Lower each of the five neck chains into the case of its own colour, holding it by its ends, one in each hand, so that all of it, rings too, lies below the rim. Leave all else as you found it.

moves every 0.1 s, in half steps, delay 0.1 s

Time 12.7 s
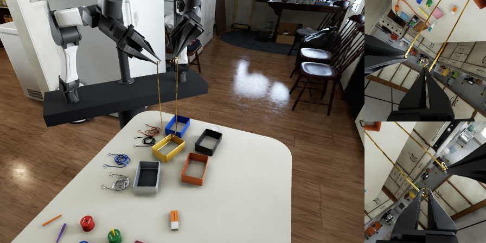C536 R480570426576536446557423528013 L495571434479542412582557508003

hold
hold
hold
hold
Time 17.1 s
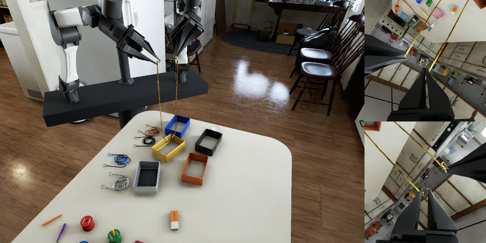C536 R480570426576536446557423528013 L495571434479542412582557508003

hold
hold
hold
hold
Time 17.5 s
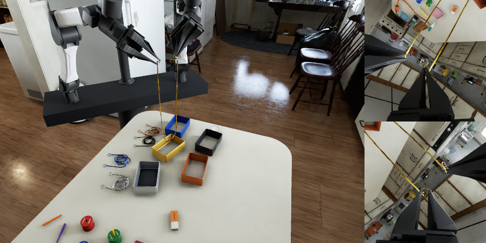C536 R480570426576536446557423528013 L495571434479542412582557508003

hold
hold
R505514497501498502500 L499522498506502500500
R504534499503496511500 L494546500515504499500
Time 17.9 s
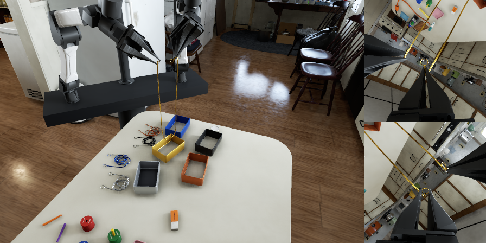C536 R480570426576536446557423529013 L495571434479542412582557508003

R504558501506494518500 L493568502519506499500
R505576503509492521500 L493582502523506499500
R507588506511490523500 L491596502525508500500
R506598508512488526500 L490604500527508499500
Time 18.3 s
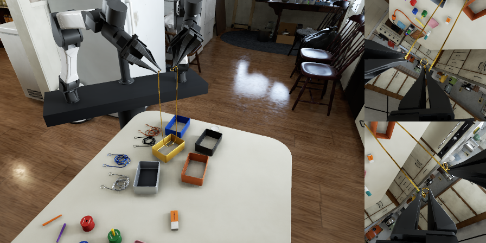C536 R481580426574545450563428528013 L494581434477551417582555511003

R506608508512488528500 L491612502529508499500
R507610506512488526500 L491612504529508499500
R507612506512488526500 L488614505529510499500
R506614508514486526500 L488614505529510499500
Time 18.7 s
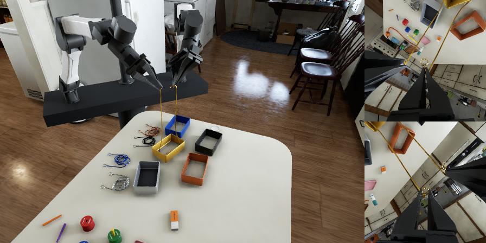C536 R482596426569558457571436528013 L493598434475563427583553517003

R506618510514486526500 L489616501525510498500
R506616510512484526500 L490616500523508499500
R506610508511484523500 L490616498521508499500
R507606506509484521500 L490616498521510499500
